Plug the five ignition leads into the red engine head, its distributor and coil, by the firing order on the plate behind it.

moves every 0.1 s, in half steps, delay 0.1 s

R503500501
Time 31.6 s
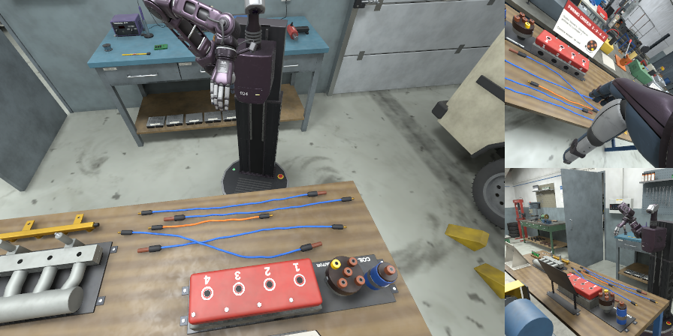C551 R482608412500600500479500402081t513490603i518589604m503590605r489590602l476588586e429556471

hold
Ri501500500r500491501l500498501
Rm501500500r500464495l502480506
Ri502500500m502500500r502446473l505455497
Rr502456456l506448473
Rl503467461
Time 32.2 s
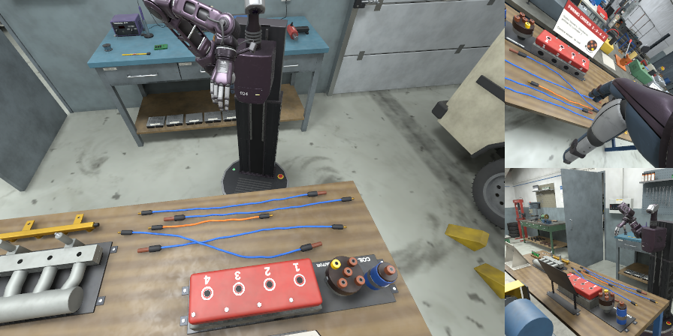C551 R482608412500600500479500402081t513490603i519589604m504590605r489554596l478566591e429557471

Rl502489470
Rl500500486
Rt500501500i500499500m500499500r500501495l501501495
Rt500512501i500485501m500488500r500501496
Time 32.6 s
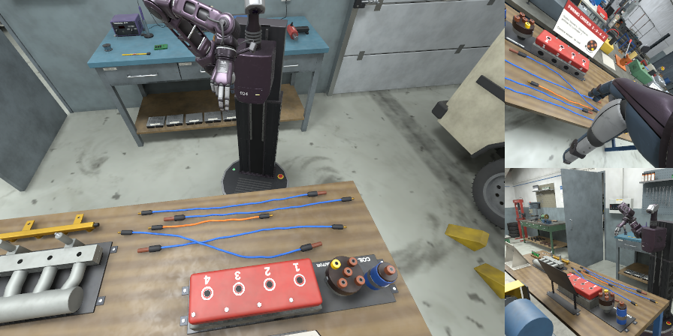C551 R482608412500600500479500402081t513489603i520589604m505590605r491533559l482532553e429557472

hold
R504498498t500514501i500487500m500488500
Rt500512500i500489500m500488500
Rt500513500i500488500m500488500
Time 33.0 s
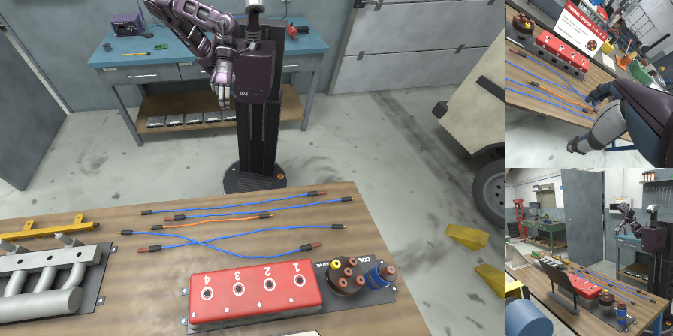C551 R482608412500600500479500402062t513501604i520574605m505578605r491534556l482533550e429557471

R503500501t500511500i500495500m500488500
Rt500505500i500495500m500495500
Rt500503500m500496500
Rt500505499i500496499m500497499l500500499
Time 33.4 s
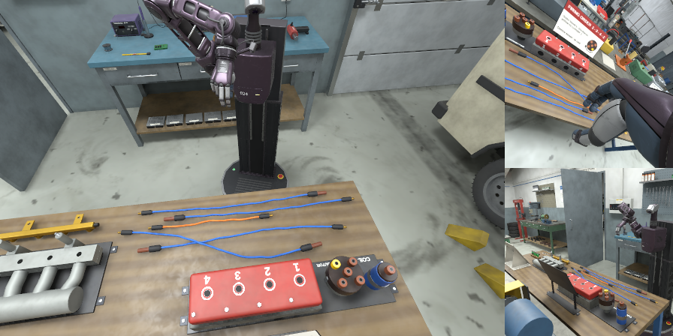C551 R482608412500600500479500402039t513514605i520565605m505565605r491534556l482533550e429557471

Rt502523494i499488497m500487496r500500498l500500498
Rt501510498i500495499m500495498r500500499l500500499
Rt500495501i500503501m500502501r500500501l500500501
Rr500500501
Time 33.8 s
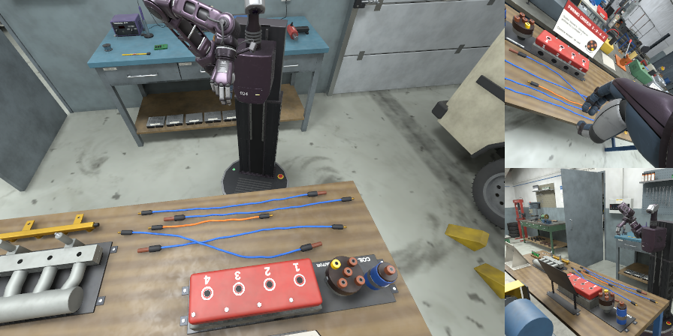C551 R482608412500600500479500402017t514527602i519556604m505557603r491534555l482533549e429557471

Rt499490502
hold
Rm500501500
hold
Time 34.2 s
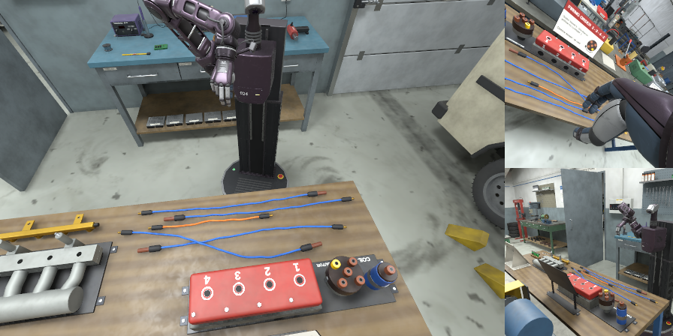C551 R482608412500600500479500402033t513516604i520562605m505562605r491534556l482533550e429557471

hold
hold
R504500500
hold
hold
R504500500
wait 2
R503498501
R503492501
R503484501e500484500
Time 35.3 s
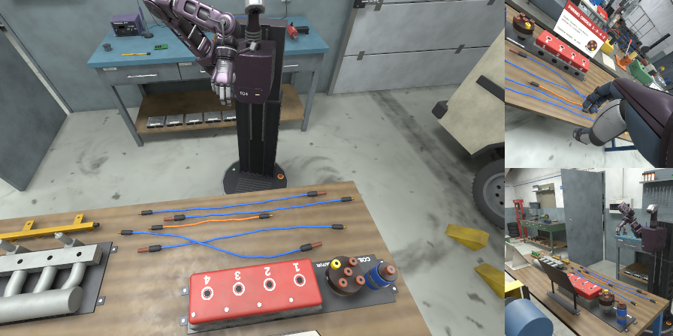C551 R482608412500600500479500402033t513516604i520562605m505562605r491534556l482533550e429556471

R504474500e502470499
R504464500e502460499
R503456501e500458500
R502448499e499456503
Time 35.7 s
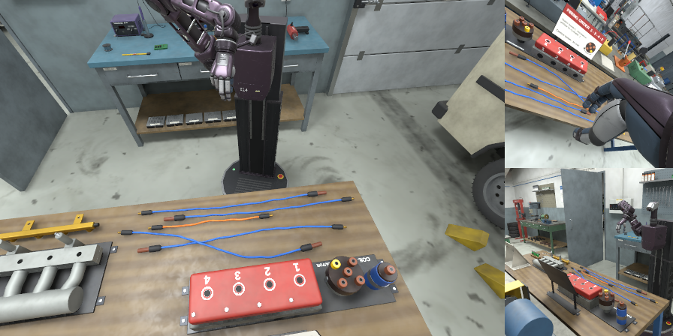C551 R482603412500600500479500402033t513516604i520562605m505562605r491534556l482533550e430551471

R502448499e501456502
R503452501e500456500
R504454500e500456500
R504458500e500456500
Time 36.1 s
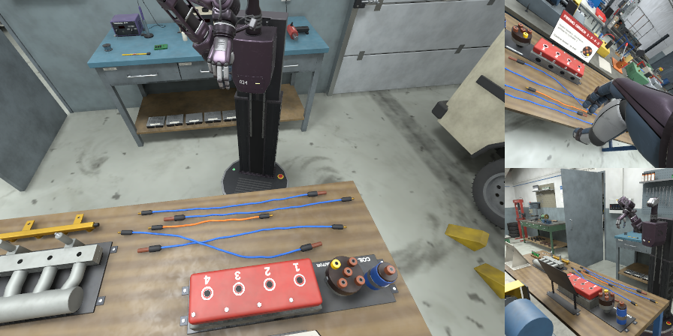C551 R482591412500600500479500402033t513516604i520562605m505562605r491534556l482533550e429542472

R504456498e500456500
R503454501e500456500
R503456501e500456500
R503456501e500456500
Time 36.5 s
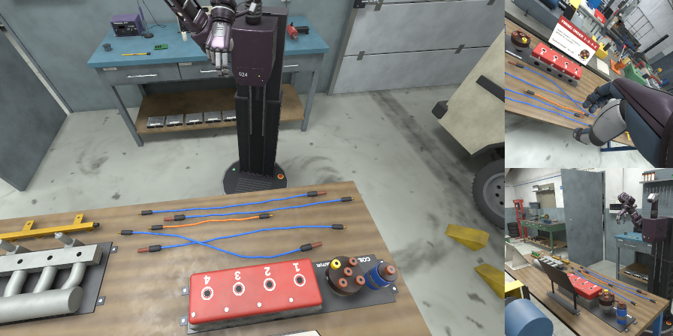C551 R482582412500600500479500402033t513516604i520562605m505562605r491534556l482533550e430533472

R502458499e499456498
R504456498e499454498
R504456500e500454500
R503454501e500456500
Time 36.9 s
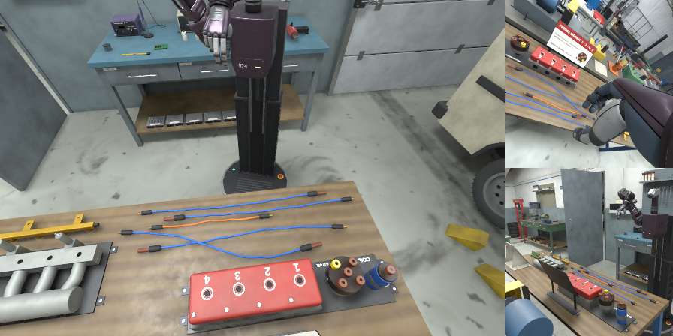C551 R482574412501600500479500402033t513516604i520562605m505562605r491534556l482533550e429524472

R503454501e500456500
R503456501e500454500
R504456500e502454499
R504454500e500454500
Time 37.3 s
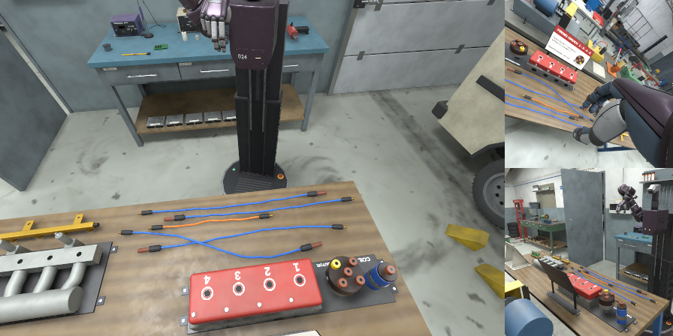C551 R482564412500600500479500402033t513516604i520562605m505562605r491534556l482533550e429515472

R504454500e500454500
R502456499e500454500
R502458499e500454500
R503464501e499456498
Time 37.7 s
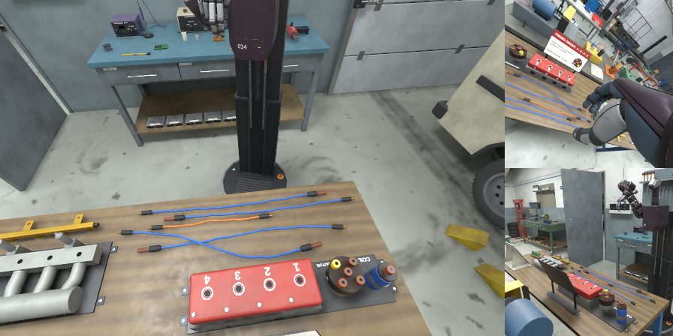C551 R482555412500600500479500402033t513516604i520562605m505562605r491534556l482533550e429506472

R504472500e501464497
R504484500e501478497
hold
hold
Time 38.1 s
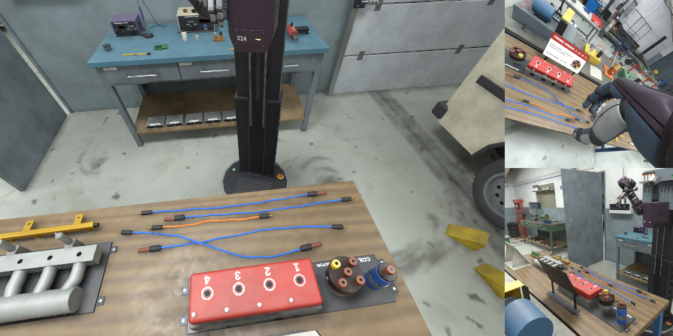C551 R482550412500600500479500402033t513516604i520562605m505562605r491534556l482533550e430498471

hold
hold
hold
B503499503
B510498509
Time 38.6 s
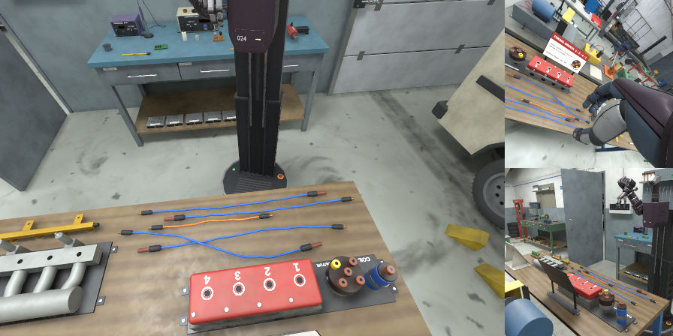C551 R482550412500600500479500402033t513516604i520562605m505562605r491534556l482533550e429498471

B519496517
B528494525
B536493532
B544492539
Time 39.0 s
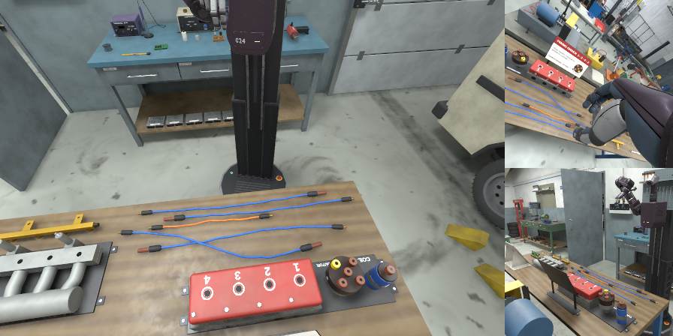C551 R484550403500600500485500401033t513516604i520562605m505562605r491534556l482533550e428498461

B550491544
B556490550
B560489554
B564489558
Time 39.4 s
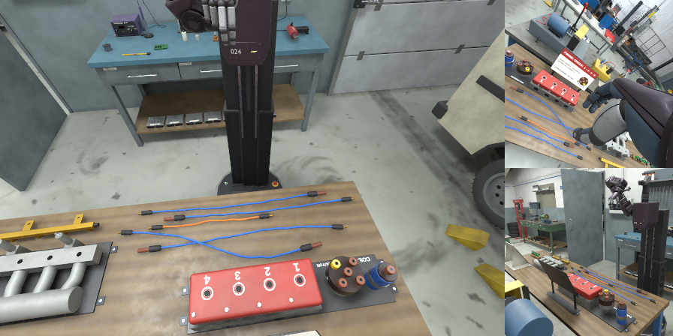C551 R491550380500600500498500400033t513516604i520562605m505562605r491534556l482533550e427498433

B565489559
B567489560
B567489560
B565489558
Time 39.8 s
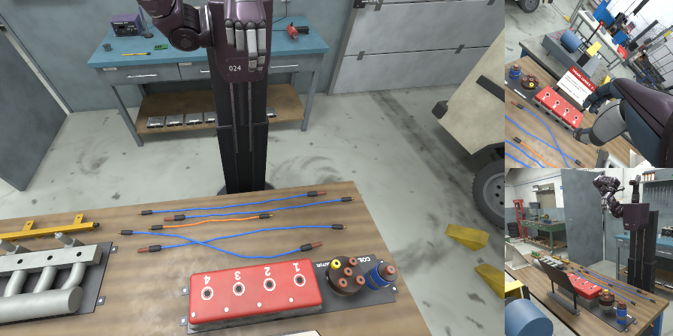C551 R503550352500600500516500401033t513516604i520562605m505562605r491534556l482533550e432498394

B564489557
B561489554
B555490549
B548491544
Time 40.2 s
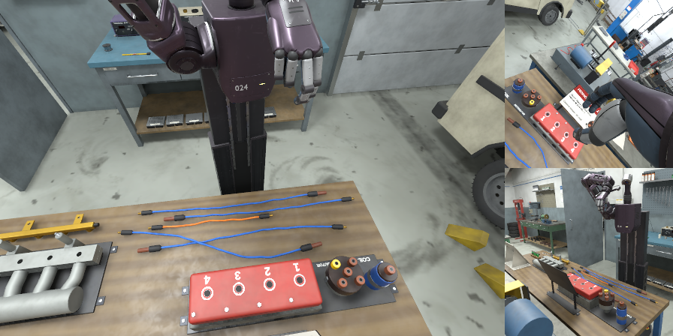C551 R520550328500600500531500405033t513516604i520562605m505562605r491534556l482533550e443498358

B542492539
B535493531
B526495523
B518496517
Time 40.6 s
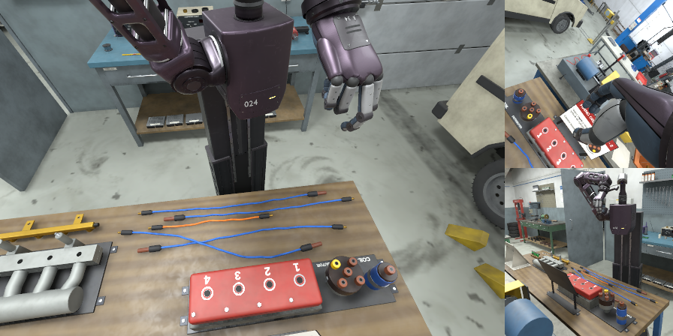C551 R531550316500600500540500409033t513516604i520562605m505562605r491534556l482533550e454498335

B509498509
hold
hold
hold
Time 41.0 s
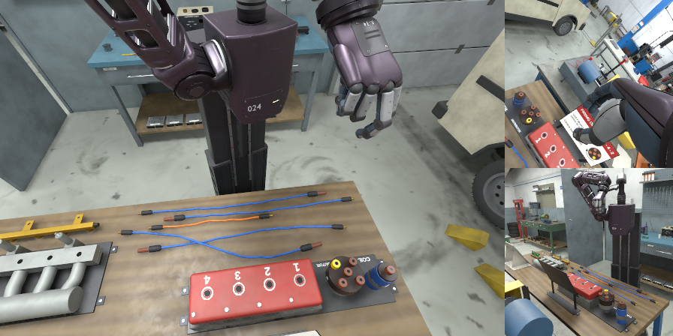C551 R535550313500600500543500410033t513516604i520562605m505562605r491534556l482533550e457498328

hold
hold
hold
R504502500
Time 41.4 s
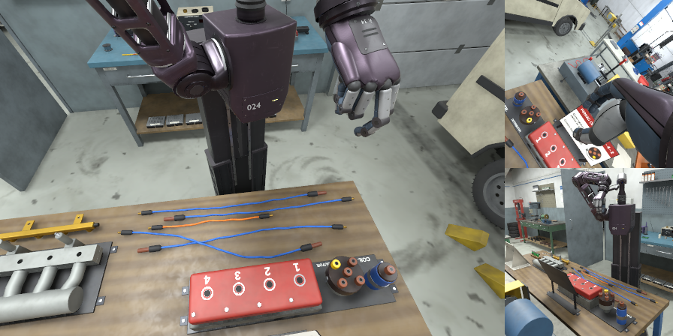C551 R535550313500600500543500410033t513516604i520562605m505562605r491534556l482533550e457498328

R508504503500498500500
R512510503501494502500
R519518503501490502500e514514476
R524526500503488501500e516522467
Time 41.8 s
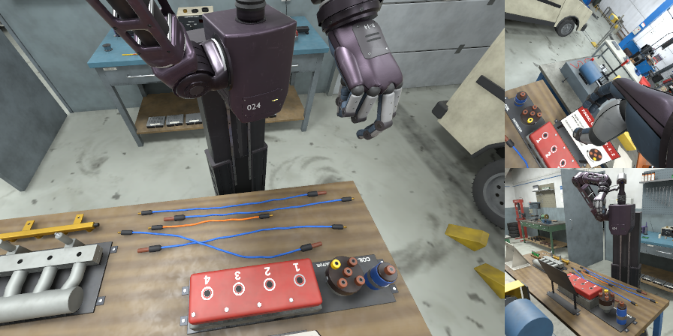C551 R536552313500600501546501411033t513516604i520562605m505562605r491534556l482533550e458499327

R528532498503486501500e520526462
R533536501503482501500e526530460
R538542503504480500500e530538454
R543548507506478499500e533548450
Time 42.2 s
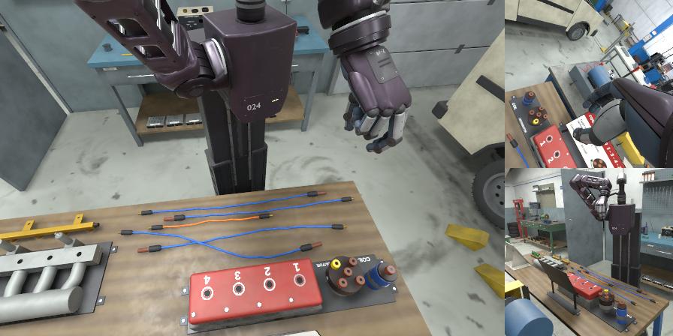C551 R542558313499600503555503417033t513516604i520562605m505562605r491534556l482533550e462504320

R545554508507476497500e534556448
R547558512509474496500e535564445
R549560515510474493500e536574444
R551562521511474491500e535584447
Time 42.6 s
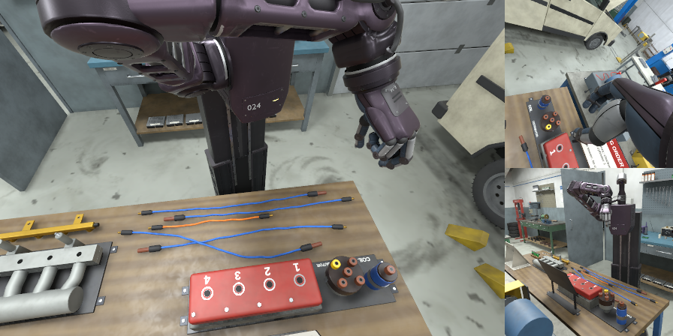C551 R551570314500600508569506428033t513516604i520562605m505562605r491534556l482533550e469515310

R553566526512474488500e534596450
R552566529513474485500e534606454
R551564532514476483500e530612460
R549562535515478480500e525620467
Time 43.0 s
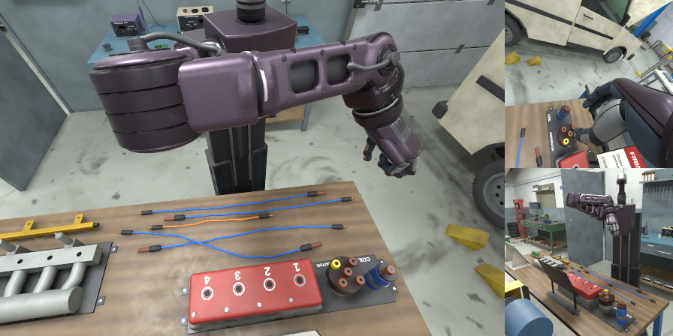C551 R561583320506598517581506442033t513516604i520562605m505562605r491534556l482533550e476533299

R547560536516482477500e522628477
R544558535519486474500e518640486
R542556534519490474500e510642498
R535554530519494474500e505642511
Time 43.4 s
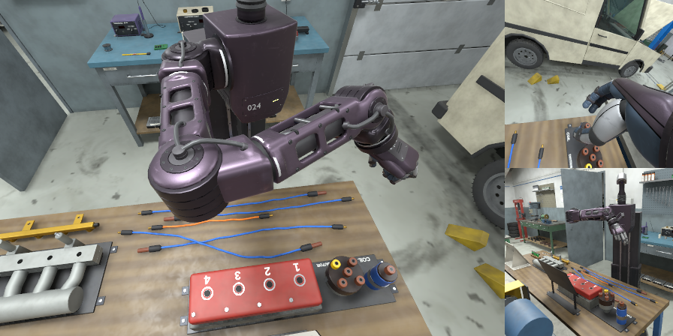C551 R571595326518593531588498452033t513516604i520562605m505562605r491534556l482533550e481559294

R532554527518498472500e499640522
R527554521519504474500e494640536
R520556515518508477500e488638547
R513558510516512477500e483632560
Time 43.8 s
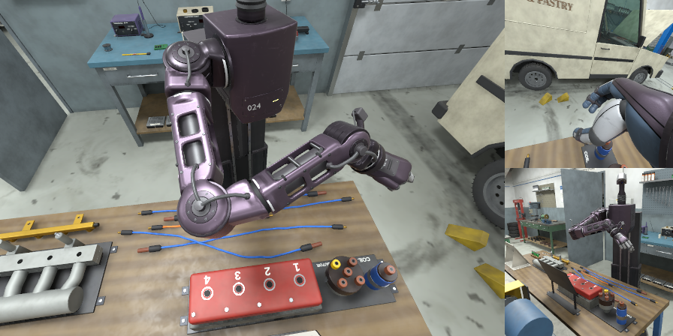C551 R578605331535584542587489452033t513516604i520562605m505562605r491534556l482533550e482587298

R506560504515516480500e477620567
R500562500515520485500e473610578
R494568496512524488500e470602586
R486572493510526493500e469590588
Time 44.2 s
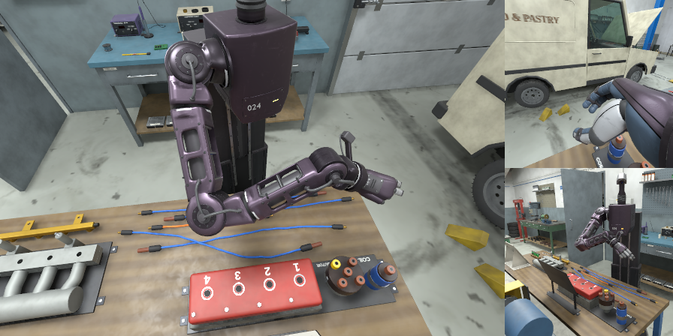C551 R579617331550574546579484441033t513516604i520562605m505562605r491534556l482533550e477612312

R478582490508528499500e467582592
R471586484506528504500e466568590
R462596478504532509500e464556591
R453604473500534515500e465546588
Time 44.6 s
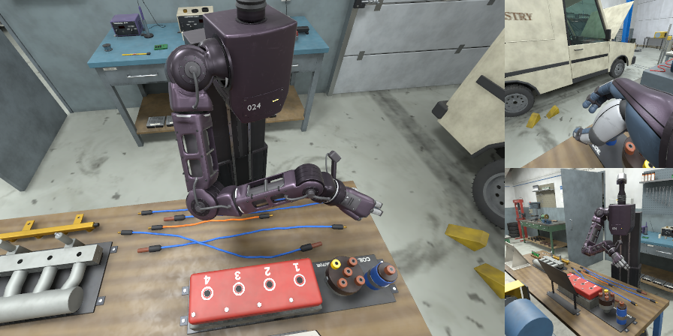C551 R574634328558571539566487426033t513516604i520562605m505562605r491534556l482533550e471628330

R441610472499534522500e466538585
R433612473497532528500e470528579
R426612476497532532500e472522574
R424604482496528535500e475516566
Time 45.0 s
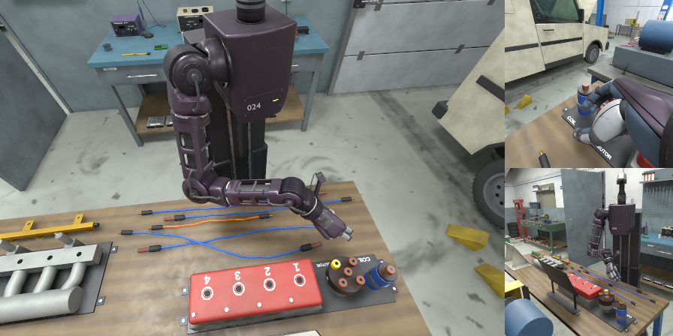C551 R564653322555579527550495414033t513516604i520562605m505562605r491534556l482533550e463636347

R424592488497524532500e478510558
R429578493498520529500e482506548
R440562498498516525500e484504538
R452548502498512521500e489504529
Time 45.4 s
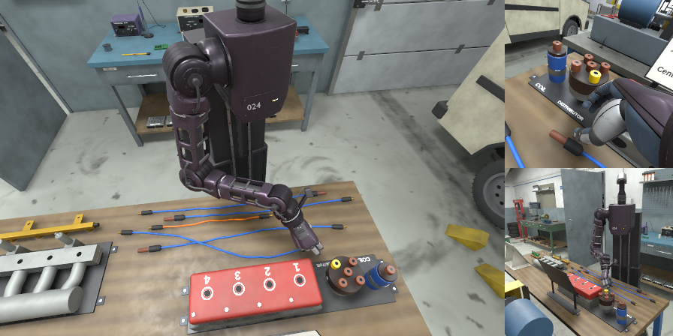C551 R546675319539591517533503406033t513516604i520562605m505562605r491534556l482533550e458639359

R470530501498508514500
R485518496
R497506497
R501502497501502502500
